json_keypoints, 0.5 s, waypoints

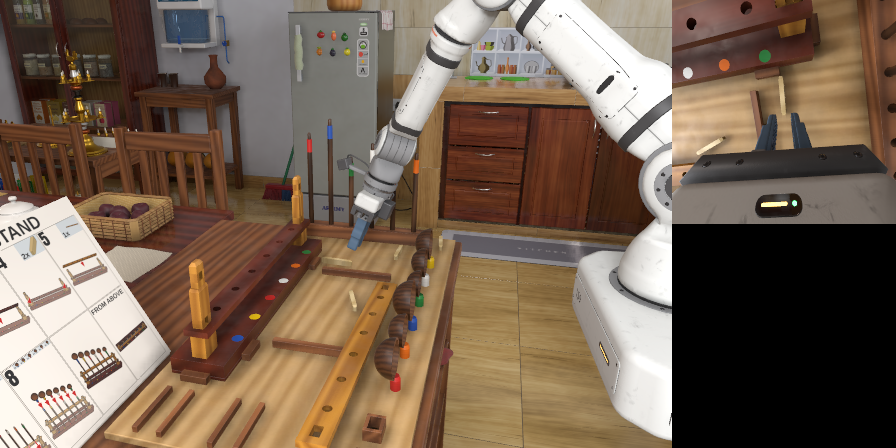R 560 -315 68, 35 4 -94, -16 -98 -10, 20. Base. Camera 393 785 542, 17 -92 -36, -98 -18 -1
{"arm": {"points": [517.5, -319.4, 179.9, 562.7, -295.3, 69.5, 556.4, -334.2, 65.6]}, "base": [0.0, 0.0, 0.000]}

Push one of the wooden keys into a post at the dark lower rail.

{"arm": {"points": [532.6, -319.2, 143.8, 578.0, -294.0, 33.8, 572.1, -332.9, 29.6]}, "base": [0.2, 0.0, 0.000]}
